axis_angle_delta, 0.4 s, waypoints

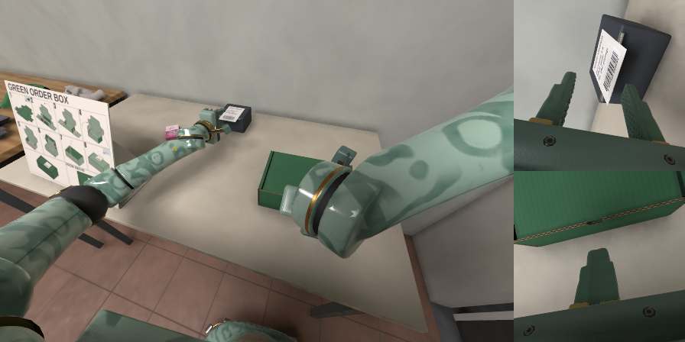R 405 -52 134, 50 -4 -87, -8 -100 0, 0. L 765 274 101, 97 -9 -21, -21 1 -98, 50. Base. Head 12 48. Camera 200 17 464, 65 14 -74, 21 -98 0

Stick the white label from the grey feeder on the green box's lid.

right position: 0.0 0.0 0.0; gripper: 0.0
left position: 2.9 -0.3 -1.7; rotation: -0.12 -0.99 -0.01 2.4
base: 0.0 0.0 0.0
